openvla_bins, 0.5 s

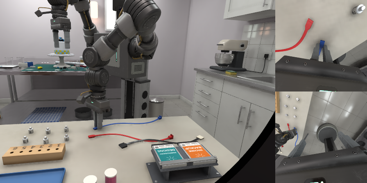R -364 -221 813, -4 96 26, -72 -21 66, 110. L -168 143 723, -4 97 25, -70 -20 68, 13. Camera 1148, 4 -96 -26

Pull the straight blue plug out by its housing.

128 128 128 128 128 128 255 128 123 127 129 128 129 79
